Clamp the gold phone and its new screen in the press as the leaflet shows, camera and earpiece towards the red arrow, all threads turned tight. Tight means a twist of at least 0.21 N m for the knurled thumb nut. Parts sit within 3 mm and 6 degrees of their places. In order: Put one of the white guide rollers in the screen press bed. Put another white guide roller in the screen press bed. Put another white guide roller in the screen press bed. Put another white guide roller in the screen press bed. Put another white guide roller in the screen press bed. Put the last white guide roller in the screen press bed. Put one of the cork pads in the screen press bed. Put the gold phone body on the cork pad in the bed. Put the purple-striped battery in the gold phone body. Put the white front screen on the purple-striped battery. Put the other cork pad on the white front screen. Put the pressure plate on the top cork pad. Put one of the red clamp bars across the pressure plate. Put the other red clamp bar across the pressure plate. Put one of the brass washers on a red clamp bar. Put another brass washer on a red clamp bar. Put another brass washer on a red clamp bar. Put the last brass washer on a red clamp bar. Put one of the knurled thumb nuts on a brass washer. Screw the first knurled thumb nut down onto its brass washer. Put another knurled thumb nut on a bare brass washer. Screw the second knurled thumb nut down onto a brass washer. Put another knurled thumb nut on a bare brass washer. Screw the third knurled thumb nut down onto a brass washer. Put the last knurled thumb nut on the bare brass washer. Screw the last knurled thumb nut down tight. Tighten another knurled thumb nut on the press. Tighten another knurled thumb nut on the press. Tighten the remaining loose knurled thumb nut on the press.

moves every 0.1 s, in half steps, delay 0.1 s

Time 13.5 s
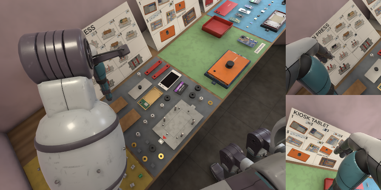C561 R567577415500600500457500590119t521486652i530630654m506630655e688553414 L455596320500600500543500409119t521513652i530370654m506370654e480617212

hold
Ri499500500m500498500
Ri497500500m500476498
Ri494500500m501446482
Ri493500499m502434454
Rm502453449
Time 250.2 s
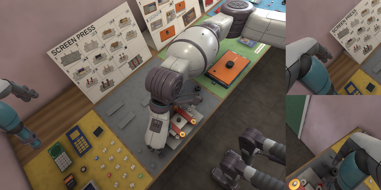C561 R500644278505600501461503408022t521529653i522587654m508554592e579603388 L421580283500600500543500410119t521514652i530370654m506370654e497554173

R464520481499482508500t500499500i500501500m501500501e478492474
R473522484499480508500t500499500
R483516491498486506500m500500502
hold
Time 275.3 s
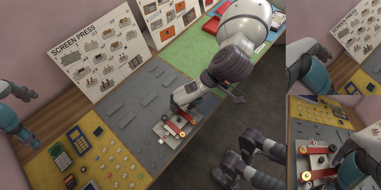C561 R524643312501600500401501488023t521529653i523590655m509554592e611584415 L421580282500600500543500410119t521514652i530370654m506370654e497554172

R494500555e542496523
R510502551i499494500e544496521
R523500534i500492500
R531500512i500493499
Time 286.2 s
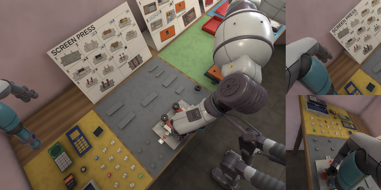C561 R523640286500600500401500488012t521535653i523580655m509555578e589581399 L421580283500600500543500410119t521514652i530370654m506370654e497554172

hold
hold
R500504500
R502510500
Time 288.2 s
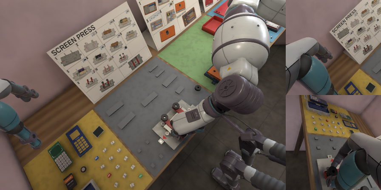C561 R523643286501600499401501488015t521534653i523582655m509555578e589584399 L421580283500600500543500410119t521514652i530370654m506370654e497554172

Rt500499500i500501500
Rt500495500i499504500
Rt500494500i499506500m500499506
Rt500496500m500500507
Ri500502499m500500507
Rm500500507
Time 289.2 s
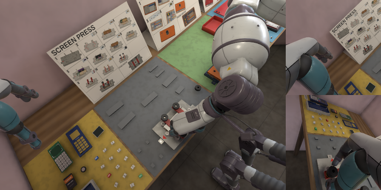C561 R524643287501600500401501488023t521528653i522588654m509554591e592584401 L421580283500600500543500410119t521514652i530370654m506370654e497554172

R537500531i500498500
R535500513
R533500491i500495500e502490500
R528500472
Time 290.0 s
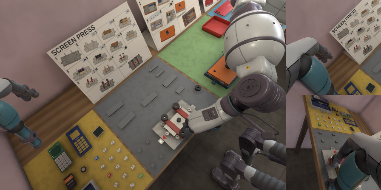C561 R535643286500600501401500488020t521528653i523582654m509554592e592583401 L421580283500600500543500410119t521514652i530370654m506370654e497554172

R467502489i499507501
R469500511i500504500e500496498
R474500528i500502500e517496517
R483500543
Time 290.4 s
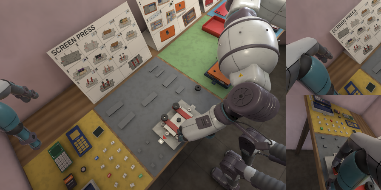C561 R529643282500600501401501488022t521528653i523586655m509554593e587584397 L421580283500600500543500410119t521514652i530370654m506370654e497554172

R494500553i498499499
R510500549i498493499
R525500534i499491499
R533500513i500492499
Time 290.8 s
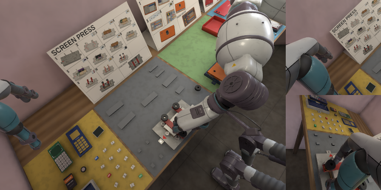C561 R527643291500600501401500488025t521528653i521593655m509554593e594584403 L421580283500600500543500410119t521514652i530370654m506370654e497554172

R533500489i500494499e502494502
R528500472e483492485
R519500456e468494474
R504502448i499502500e457498465
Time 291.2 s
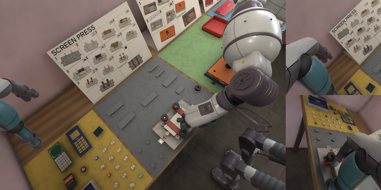C561 R534643291500600501401500489020t521528653i523583654m509554593e596584404 L421580283500600500543500410119t521514652i530370654m506370654e497554173

R486504451i498505501
R473504466i498507501
R469502488i498506501
R471500510i499503500
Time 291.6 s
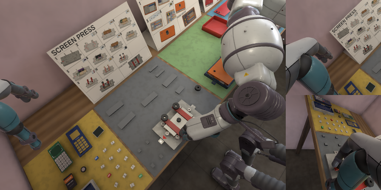C561 R532643282500600501401500488021t521528653i523585654m509554593e588584397 L421580282500600500543500410119t521514652i530370654m506370654e498554172

R476498530
R481498544e530496526
R492500555
R508502552i499494500
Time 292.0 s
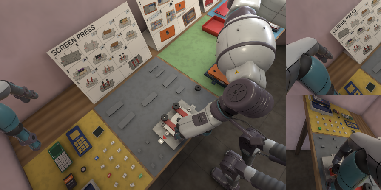C561 R527643285500600501401500487025t521528653i523594655m509554593e590584399 L421580282500600500543500410119t521514652i530370654m506370654e498554172

R525502536i500491500
R533500513i500492499
R533498489i500494499
R528500472i500499499e483492485
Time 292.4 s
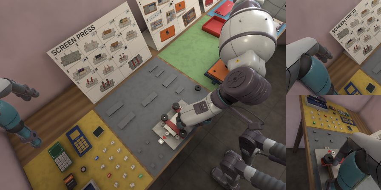C561 R531643293500600500401500488022t521528653i522586655m509554593e597584405 L421580283500600500543500410119t521514652i530370654m506370654e497554172

R518502454
R506502447i499504501
R488502451i499507502
R473502466i498508502
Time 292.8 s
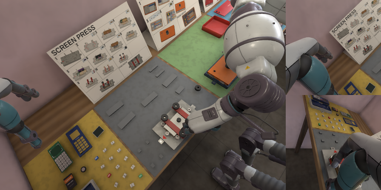C561 R535643286500600501401500488019t521528653i523581653m509554593e592584401 L421580283500600500543500410119t521514652i530370654m506370654e497554173

R465502489i499507501
R469500511i499503500
R476500530i500500499e517498515
R483500543e530494526
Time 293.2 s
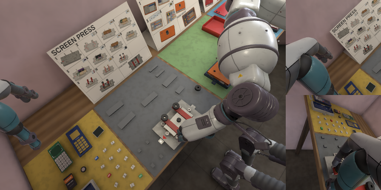C561 R529643282500600501401500488022t521528653i523588655m509554593e587584397 L421580283500600500543500410119t521514652i530370654m506370654e497554172

R494500555
R510500549i499493499
R525500534i500491499
R531500512i500491499
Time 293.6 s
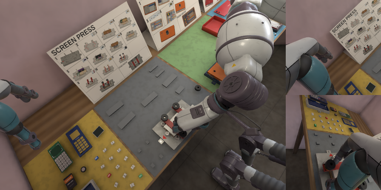C561 R527643291500600501401500488025t521528653i521593655m509554593e594584403 L421580283500600500543500410119t521514652i530370654m506370654e497554172

R533500489
R528500472i500497500e483492485
R519502456
R506502447i499502501
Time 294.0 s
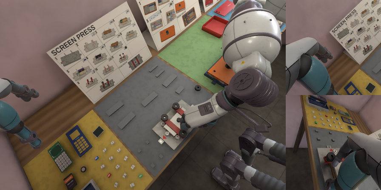C561 R533643291500600501401500489020t521528653i523583654m509554593e596584404 L421580283500600500543500410119t521514652i530370654m506370654e497554173

R488502453i499506501
R473502468i498507501
R467502489i498506501
R469502509i499503500
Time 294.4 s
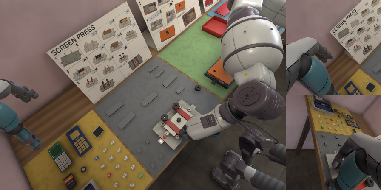C561 R532643282500600501401500488021t521528653i523585655m509554593e588584397 L421580282500600500543500410119t521514652i530370654m506370654e498554172

R476500528i499502500e517496515
R483500535i499503500
R490500529
Ri499495499
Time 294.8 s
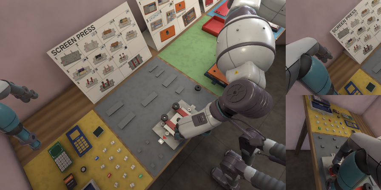C561 R527643285500600501401500487025t521528653i522593656m509554593e589584399 L421580282500600500543500410119t521514652i530370654m506370654e498554172

Ri500493499
Ri500492499
Ri501491499
R505500510i501490499
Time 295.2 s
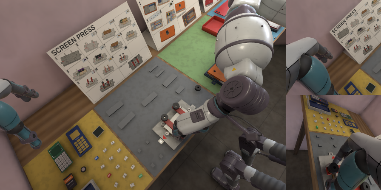C561 R526644286500600501401500488025t521528653i521593655m509554593e590584400 L421580283500600500543500410119t521514652i530370654m506370654e497554172

R508502527i501489498
R517502537i501488498
R527502532i501487498
R533500513i501488498
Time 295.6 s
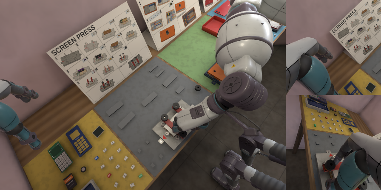C561 R527644291500600501401500488024t521528653i522591655m509554593e594585403 L421580283500600500543500410119t521514652i530370654m506370654e497554172

R536500493e504492502
R532500475
R521500462i499501501
R508500455i499504501
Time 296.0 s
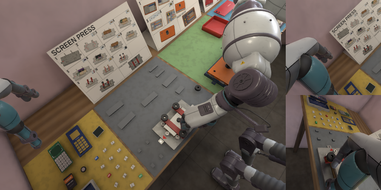C561 R533644291500600501401500488018t521528653i523579653m509554593e596584404 L421580283500600500543500410119t521514652i530370654m506370654e497554172

R495502456502500498500i498507502
R481502465i498508501
R470502480i498507501
R468500501e494498494
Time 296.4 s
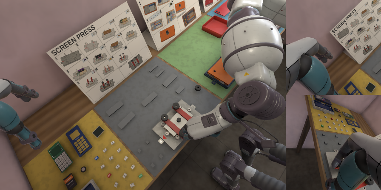C561 R533644282501600501401501488021t521528653i523584655m509554593e588584398 L421580283500600500543500410119t521514652i530370654m506370654e497554172

R474500520i499504500e511496511
R479500536e524498522
R488500551e537500533
R500500554i498497500e541500535
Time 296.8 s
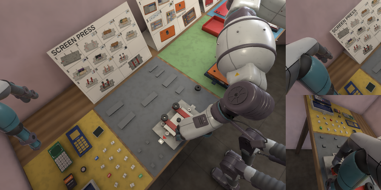C561 R527644284501600501401501487025t521528653i523592655m509554593e588584398 L421580282500600500543500410119t521514652i530370654m506370654e498554172

R516500545i499492499e539502533
R526500526i500491499e530502526
R532500503i500493499e515500513
R528500494i500495500e504496504
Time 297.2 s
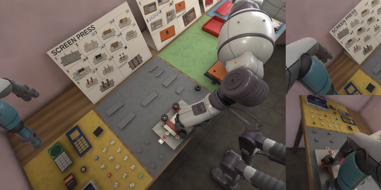C561 R529644293501600501401501488023t521528653i522589655m509554593e596584405 L421580283500600500543500410119t521514652i530370654m506370654e497554173

hold
R506502496
hold
hold
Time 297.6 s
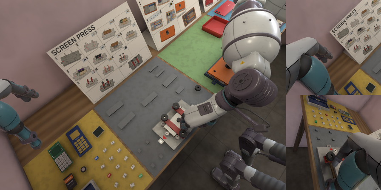C561 R533644292500600501401500489022t521528653i522585655m509554593e597584405 L421580283500600500543500410119t521514652i530370654m506370654e497554172

Ri499500499
R502500498
R504498504498498500500i499501500
R504490502i499502500
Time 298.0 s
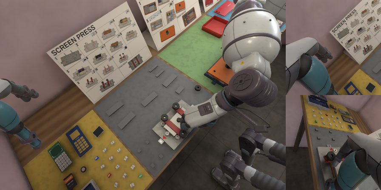C561 R533644292500600501401501489021t521528653i523585654m509554593e597584405 L421580283500600500543500410119t521514652i530370654m506370654e497554172

R500476496
R498470498502502500500
R503476514502508500500i500501500
R513488539500512500500
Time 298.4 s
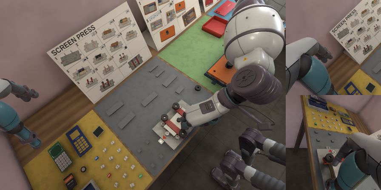C561 R533640292500600501401500488022t521528653i522587654m509554593e597582405 L421580283500600500543500410119t521514652i530370654m506370654e497554172

R524500570500514500500e564496545
R530510594500514500500e589502557
R534516606500514500500e605512560
R537522609500516500500e615518559
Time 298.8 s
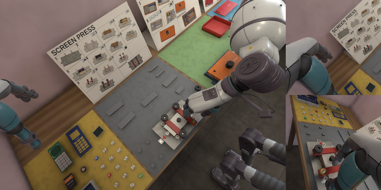C561 R537639305500600501400500498022t521528653i522587654m509554593e609581413 L421580283500600500543500410119t521514652i530370654m506370654e497554172

R537524609500518500500e619518553
R535520608500518500500e616516541
R534518604500516498500e613514533
R529518590500514498500e600512526
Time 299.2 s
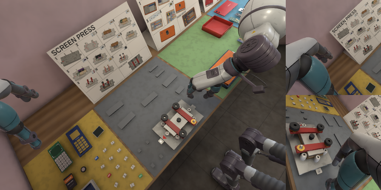C561 R546644331499600500401499511022t521528653i522587654m509554593e640586426 L421580283500600500543500410119t521514652i530370654m506370654e497554172

R523514566502510500500e574508516
R513508541502506500500e545504508
R505504518
hold
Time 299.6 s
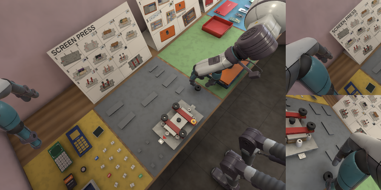C561 R550646343500600500402500517022t521528653i522587654m509554593e651587428 L421580283500600500543500410119t521514652i530370654m506370654e497554172

R500500500
hold
hold
R498520500
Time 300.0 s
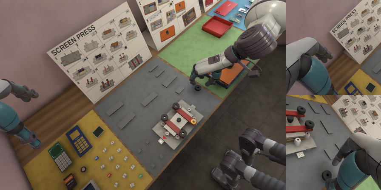C561 R550647344500600500402500518022t521528653i522587654m509554593e651587428 L421580283500600500543500410119t521514652i530370654m506370654e497553172

R496538502
R498546502
R498540502e500524500
R500524500e498508500
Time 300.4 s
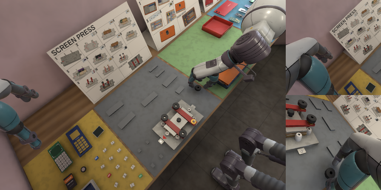C561 R550654344500600501402500518022t521528653i522587654m509554593e651592428 L421580283500600500543500410119t521514652i530370654m506370654e497553172

Re500504500
hold
R500500500t501502500
Rt500505500i500496500
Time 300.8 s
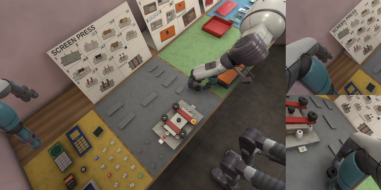C561 R550656344500600501402500518022t521529653i522587654m509554593e651593428 L421580283500600500543500410119t521514652i530370654m506370654e497554172

Rt500509500i500493500
Rt500504500i501490500
Rt500504500i500496500
Rt500501499i500500499
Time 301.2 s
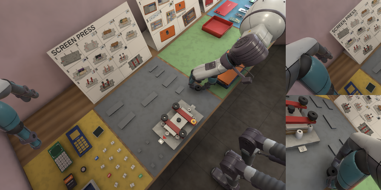C561 R550656344500600501402500518014t521534653i523581655m509554593e651594428 L421580283500600500543500410119t521514652i530370654m506370654e497554172

Rt501506499i501498499m500500498
Rt501509498i501493498m500499496
hold
Rt501508498i501491498m500500496
Rm500500496
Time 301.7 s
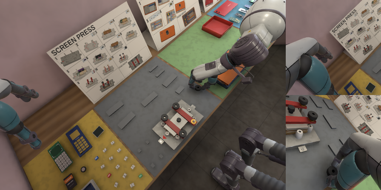C561 R550656344500600501402500518012t522536653i523582654m509553589e651594428 L421580283500600500543500410119t521514652i530370654m506370654e497554172

Rm500500496
Rm500500496
R500498500
R498482500m500500496
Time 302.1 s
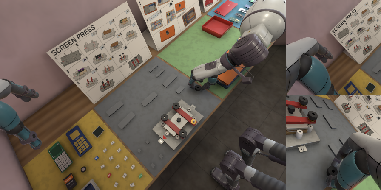C561 R550656344500600501402500518012t522536653i523581654m509554584e651594428 L421580283500600500543500410119t521514652i530370654m506370654e497554172

R496464496
R490456473e463468493
R484458445500502500500m500501498e429468486
R473462414e392472477
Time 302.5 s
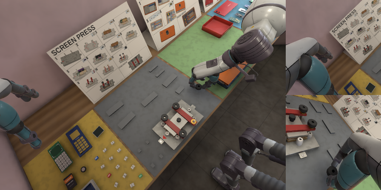C561 R548648338500600500402500518012t522536653i523581654m509554580e644588427 L421580283500600500543500410119t521514652i530370654m506370654e497553172

R467464392e364474461
R465464382e351474444
R466466380e354472433
R469472386500502500500e366474428
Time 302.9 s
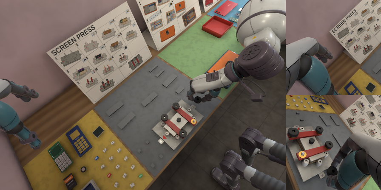C561 R541640315500600500402500519012t522536653i523581654m509555579e614583416 L421580283500600500543500410119t521514652i530370654m506370654e497554173

R472480400e386480429
R478496429e424494450
R489510459
R497512484
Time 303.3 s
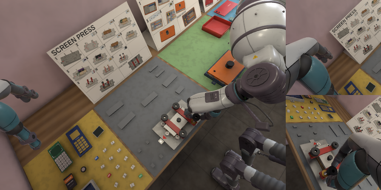C561 R537639299500600501402500520012t522536653i523581654m509555579e598580406 L421580283500600500543500410119t521514652i530370654m506370654e497553172

hold
hold
hold
hold
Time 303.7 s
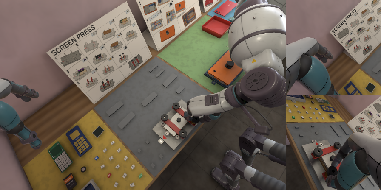C561 R537640298500600500402500520012t522536653i523581654m509555579e596581404 L421580283500600500543500410119t521514652i530370654m506370654e497554172

R498506500
R498510500
R500512500498500500500
R500512500
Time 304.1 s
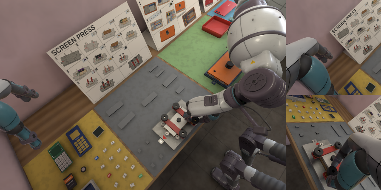C561 R536641298500600500402500520012t522536653i523581654m509555579e596582404 L421580283500600500543500410119t521514652i530370654m506370654e497554172

R500512502
R500498500
hold
hold
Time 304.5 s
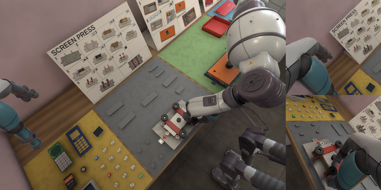C561 R536642299500600500402500520012t522536653i523582654m509555579e596583405 L421580283500600500543500410119t521514652i530370654m506370654e497554172

hold
hold
hold
Rt500505499i501494499m500501500
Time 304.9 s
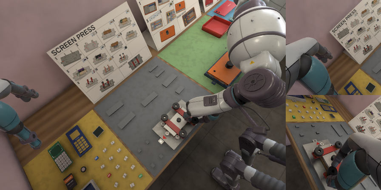C561 R536641298500600500402500520012t522536653i523582654m509555579e596583405 L421580283500600500543500410119t521514652i530370654m506370654e497554172

Rt500501500i500499500m500501500
Rt500499500i500501500m500499500
Rm500499500
Rt500499500i500501500
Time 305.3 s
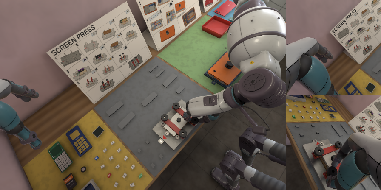C561 R536641298500600500402500520014t521535653i523583655m509555579e596583405 L421580283500600500543500410119t521514652i530370654m506370654e497554172

Rt500499500
Rt500496500i499503500
Rt500497500
Rt500496500i500502500m500500503
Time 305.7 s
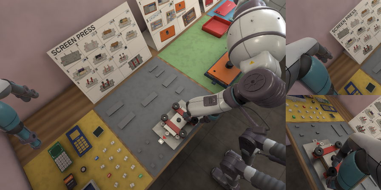C561 R536641298500600500402500520017t521532653i522585655m509555579e596583405 L421580283500600500543500410119t521514652i530370654m506370654e497554172

Ri500501500m500500507
R506502506m500500510
R526504520502500498500t500499500m500499509
R540506529m500500503
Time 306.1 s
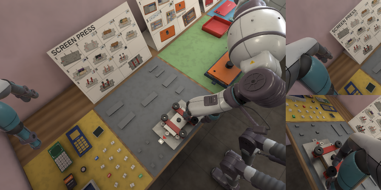C561 R537642299500600500402500520021t521530653i522587655m509554588e597583405 L421580283500600500543500410119t521514652i530370654m506370654e497554172

R542504521i500499500m499500503
R539504505e515494509
R531502484i500496499
R522500468
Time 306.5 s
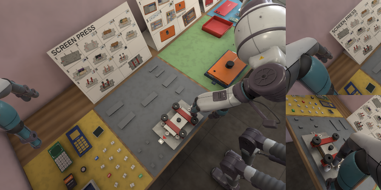C561 R545643303500600500402500520022t521529653i522589655m508554592e602583409 L421580283500600500543500410119t521514652i530370654m506370654e497554172

R508500453
R492500448i500499500
R474500456
R464502473i499505501
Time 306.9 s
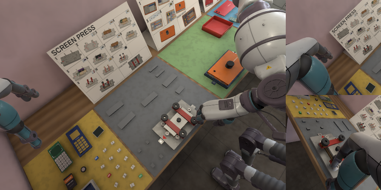C561 R547642294500600500402500520018t521529653i523582653m508554592e595583403 L421580283500600500543500410119t521514652i530370654m506370654e497553172

R463502495i499506501e489496491
R471500514
R482500531
R494500545
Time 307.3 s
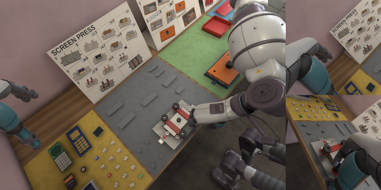C561 R540643293501600500402501519021t521529653i523586654m508554592e591583401 L421580283500600500543500410119t521514652i530370654m506370654e497554172

R508500554i498501500
R524502548i498495499
R532502530i499492499e534498523
R535500507i500492499e515492507
